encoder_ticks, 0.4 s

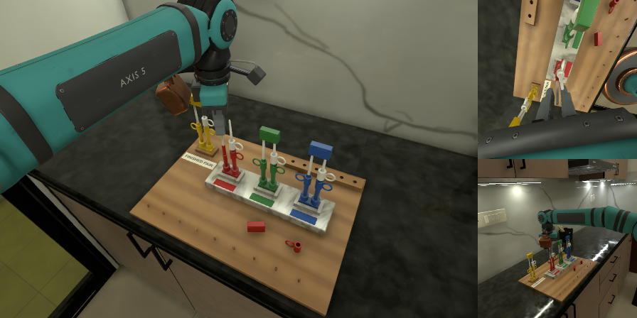R joints 18 11 82 0 87 -120, 735 -215 197, 0 1 -100, -98 -22 0, 14. Camera 286 -381 587, 66 19 -72, 22 -97 -6
2250,2170,2982,2052,3041,680,14

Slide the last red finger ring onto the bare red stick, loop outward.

2250,2172,2940,2052,3081,680,14
